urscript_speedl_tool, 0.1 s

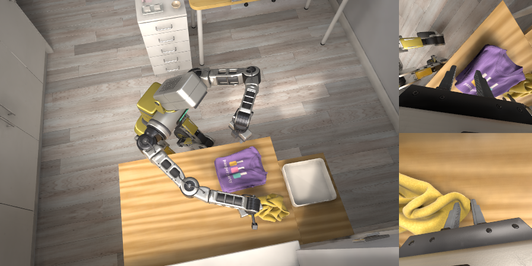R 188 1444 195, 1 100 0, -94 1 -35, 25. L 145 1294 542, -1 100 0, 65 0 -76, 43. Base. Camera 1459, -4 91 40, 100 4 0

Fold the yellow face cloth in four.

speedl(in_tool([0.000, -0.003, -0.004, 0.00, 0.00, 0.00]), a=5) # right
rq_move(197) # right
speedl(in_tool([0.000, 0.000, 0.000, 0.00, 0.00, 0.00]), a=5) # left
rq_move(155) # left
set_base([0.000, 0.000, 0.00])
